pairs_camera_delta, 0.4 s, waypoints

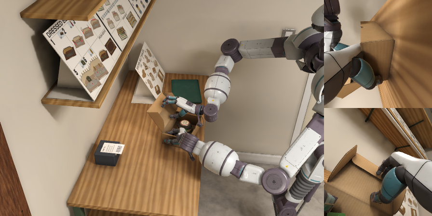R 37 14 2037, -74 30 60, -54 -79 -28, 62, tips 21 16 153, 30 99 154, 6 99 154. L 34 174 1980, -75 20 63, -45 54 -71, 3, tips 20 -42 153, 29 -65 154, 6 -66 155. Base. Camera 2149, 0 -82 -57

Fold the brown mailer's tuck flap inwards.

R: position x=+33 y=-21 z=-31 rotation rx=-2.6 ry=+3.2 rz=-4.7 grip=-1 thumb thumb_x=+0 thumb_y=+0 thumb_z=+0 index index_x=+0 index_y=+0 index_z=+0 middle middle_x=+0 middle_y=-2 middle_z=+0 | L: position x=+0 y=+4 z=+3 rotation rx=+0.6 ry=-0.4 rz=+1.1 grip=-3 thumb thumb_x=+3 thumb_y=-29 thumb_z=-11 index index_x=-1 index_y=+17 index_z=-8 middle middle_x=+1 middle_y=+11 middle_z=-5 | base forward=+0 left=+0 turn_left=+0.0
